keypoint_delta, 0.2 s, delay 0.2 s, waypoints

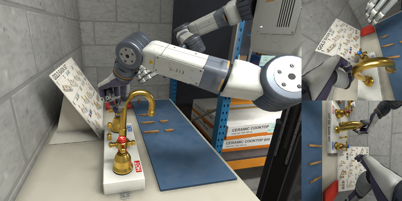R 12 206 816, -52 71 47, -68 -2 -73, 96, tips 15 -30 113, 21 123 113, 4 124 114, -13 124 110, -29 118 91. L -97 243 563, -1 100 0, 65 1 -76, 0, tips 15 -45 120, 22 -52 123, 5 -48 121, -10 -41 57, -21 -41 52. Base. Camera 416, 1 35 94, 100 -2 0

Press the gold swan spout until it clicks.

R504499499499498501499497501t499500500i500501500m500500499r500500500l499501499 L506499504503500494503500506t508462473i495523488m498519489r499499499l500500500 B500500500
